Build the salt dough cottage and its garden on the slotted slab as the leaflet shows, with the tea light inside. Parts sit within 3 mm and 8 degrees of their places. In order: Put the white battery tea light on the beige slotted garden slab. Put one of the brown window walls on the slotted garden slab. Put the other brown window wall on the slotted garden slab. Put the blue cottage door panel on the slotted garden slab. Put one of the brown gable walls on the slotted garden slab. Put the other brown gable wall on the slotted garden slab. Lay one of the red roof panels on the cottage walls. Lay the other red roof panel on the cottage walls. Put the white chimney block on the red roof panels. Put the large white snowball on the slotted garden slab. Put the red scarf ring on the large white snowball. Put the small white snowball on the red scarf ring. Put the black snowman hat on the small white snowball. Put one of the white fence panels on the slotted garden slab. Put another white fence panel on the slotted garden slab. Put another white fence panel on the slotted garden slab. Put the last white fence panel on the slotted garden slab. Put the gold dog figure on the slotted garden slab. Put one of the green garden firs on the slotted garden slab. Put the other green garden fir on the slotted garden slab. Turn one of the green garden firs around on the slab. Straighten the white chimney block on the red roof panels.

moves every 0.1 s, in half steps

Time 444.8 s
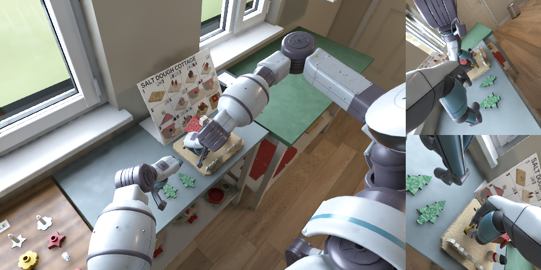C549 R511721408536591520424517562002t523549652i529573653m506571653e591629457 L478714373492597522441514420033t524478637i524405639m509445593e472655231

L508568501487524516500
L507562499490518513500
L504548499
L503528500
L500512500
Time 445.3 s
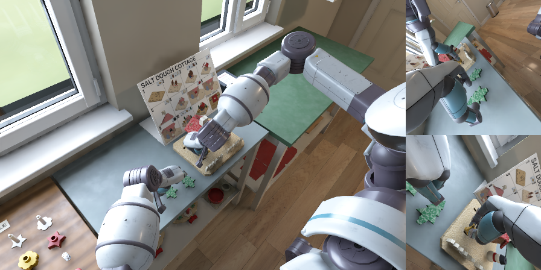C549 R511721408536591520424517562002t523549652i529573653m506571653e591629457 L480730372485598516428501430033t524478637i524405639m509445593e470660236

hold
L500500500
Ri500487496m500491495
hold
hold
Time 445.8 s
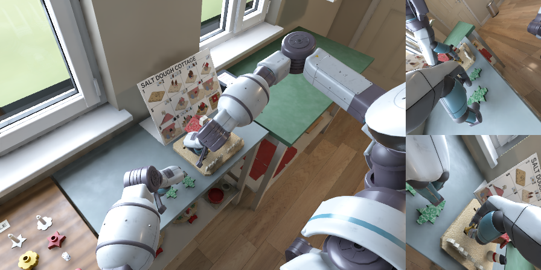C549 R511721408536591520424517562002t523549652i530573654m506571652e591629457 L480730372485597516428501430033t524478637i524405639m509445593e470660236

R503506500500498503500 L500506500
R503512500501496504500 L500512500
R503516500 L500518500
R500514500 L500520500501500502500
R500512500 L500522500
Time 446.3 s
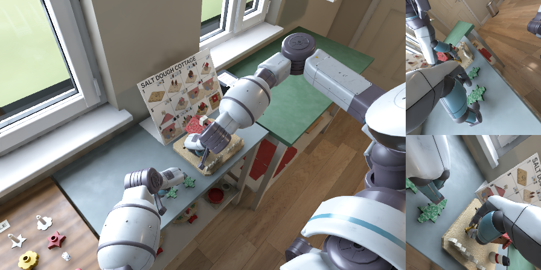C549 R511723408534592521422515561002t523549652i530573654m506570652e592630457 L480733373485597516428501430033t524478637i524405639m509445593e471662237

R500508500 L500520500
L500514500
L500510500
hold
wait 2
Li500499501
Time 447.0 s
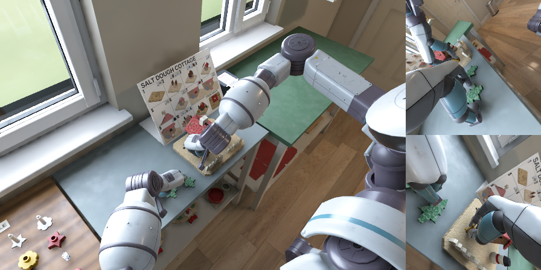C549 R511724408534592521422515561002t523549652i530573654m506570652e592631457 L480736373484597517428501430032t524478637i524405638m509445593e471663237

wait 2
R500502500e501492502 L498510501t501497496i501503497
R500500500 L498514501t500495496i501505497
R498500501
R497500503 Lt500497499i501505499
R495500504 Li500505500
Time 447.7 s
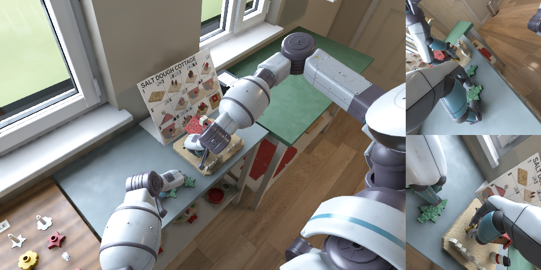C549 R511724408534592521422515561002t523549652i530573654m506570652e592630457 L480737373485597517428501430026t524474633i525409635m509445593e471663237

R495502504 Li501505500
R495502504 Lt500497500i500504501
R494502502 Lt500496500i500504501
R493502501 Lt500496500i500504501
R493502498501498502500 Lt500500499i500501500
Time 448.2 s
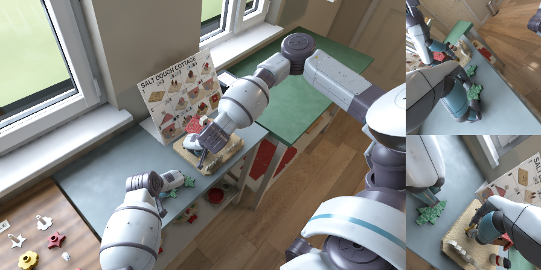C549 R510724408534592521422515561002t523549652i530573654m506570652e591630457 L480737373485597517428501430022t524472634i525413635m509445593e471663237

R496504495503498503500 Lt500498499i500503499m500500499
R499506496505500506500 Lt501496498i501505498m500501496
R505506496506502513500 Lt501495499
R510506497508502522500 Lt501494499i501506499m500500496
R516508500506500526500 Lm500500496
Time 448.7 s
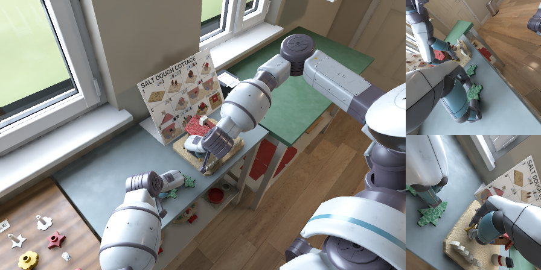C549 R510725407528593524422508562002t523549652i530572654m506571652e592631457 L480737373485597517428501430021t524471633i525413635m509446589e471663237

R517510501503500526500e526508515 Lm500500496
R511510501501500517500e519506510 Lt500495498m500500496e498496501
hold
R501506502 Lm500500496
hold
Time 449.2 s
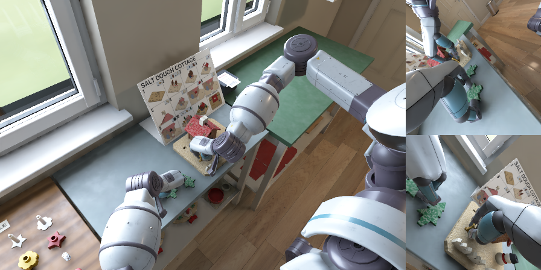C549 R512726407513596526421494562002t523549652i530572654m506571652e596633459 L480737373484597517428501430021t524471633i525413635m509446583e471663237

Rt500515494i500491496m500494497 Lm500500496
R500502500t500505498i500497499m500498499 L499504498
R500500500500500500500t500499500i500501500m500501500 L499500498m500499498
L499496498
R500500500i500501500m500501500 L500492500
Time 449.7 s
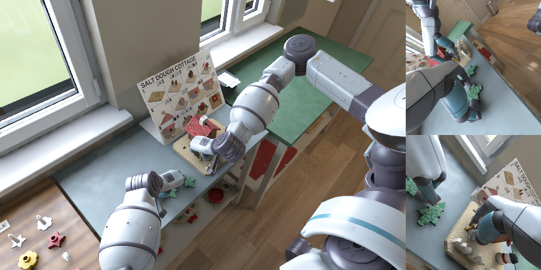C549 R512726407513596526421494562005t523548652i530574654m505572653e596633459 L480737373484597517428501430021t524471633i525413635m509445579e471662237

Rt500499500i500501500m500501500 L500486500m500499500
Rt500497500i500503500m500503500 L500480500t500498499i500504499
Rt499492500i500506500m500506500 L500476500i500503499m500500502
R499498498t499491501m500506501 L498476501m500500503
R496494495i500502501m500503502 L498482501503502503500m500501503
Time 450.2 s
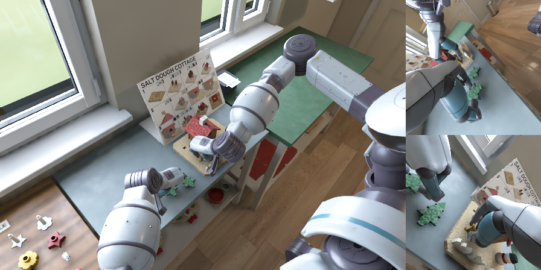C549 R512726407513596526421494562017t522541652i530580654m505578653e596633459 L479732373484597517428500430022t524471633i525413635m509445580e471661236

R491488489t499497501m500501501 L497488503504508507500
R483478480i500498500 L495490504509514514500
R478470474497502500500 L491486508514518520500
R472466479491506502500e484486490 L491486508517520523500i501504498m500500501
R468466487483510504500 L491484508517522523500
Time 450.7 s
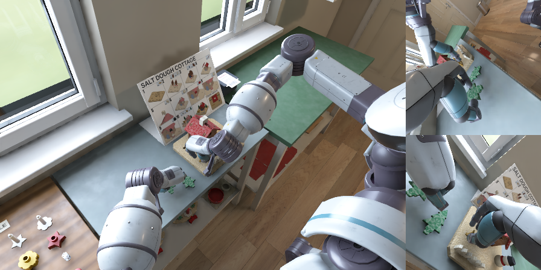C549 R507720402513596523423495563020t521538654i530578654m505579654e592631457 L477728375474592528421496439021t524471633i525413635m509445582e471660235

R465468498475514505500 L491484508515524524500
R463470505470516507500 L489484509515522524500
R462472508468516509500 L488484510517522523500e502490487
R464472507467518510500 L488484507517522523500
R464472507465518508500 L488484507517522523500
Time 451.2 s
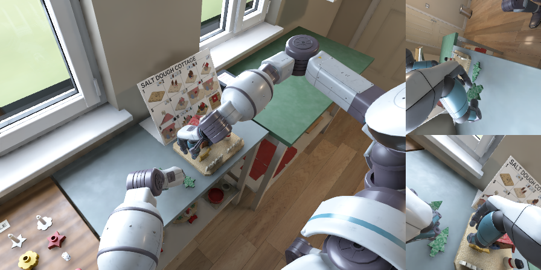C549 R499713402510600500431507572020t521538653i530578654m505579654e597633460 L474724377465582545412488454021t524471633i525413635m509445583e472658232

R464472507465518508500e523516512 L488486507515522524500
R464474507468518509500 L486486509518522524500
R464472507468518509500 L486486509518524524500
R464474507468518509500 L488486507517522523500i500504499
R464476507467518510500 L488486507515522524500
